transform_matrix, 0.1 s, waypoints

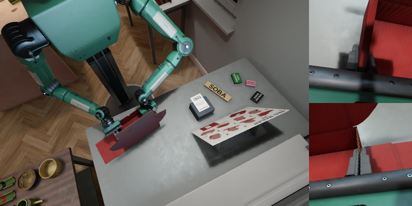R 466 -184 58, 87 0 -50, 0 -100 0, 2. L 451 66 21, 40 2 -92, 0 -100 -2, 10. Base. Camera 839 -72 1049, -41 18 -89, 58 81 -10
right matrix: 0.500 0.004 0.866 0.466 0.001 -1.000 0.004 -0.184 0.866 -0.001 -0.500 0.058; gripper: 0.002
left matrix: 0.918 -0.002 0.397 0.451 -0.010 -1.000 0.017 0.066 0.397 -0.020 -0.918 0.021; gripper: 0.010
base: 0.000 0.000 0.000

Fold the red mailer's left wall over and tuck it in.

right matrix: 0.494 -0.008 0.870 0.465 -0.005 -1.000 -0.006 -0.187 0.870 -0.002 -0.494 0.050; gripper: 0.000
left matrix: 0.907 0.000 0.422 0.452 -0.019 -0.999 0.042 0.069 0.421 -0.046 -0.906 0.001; gripper: 0.008
base: 0.000 0.000 0.001
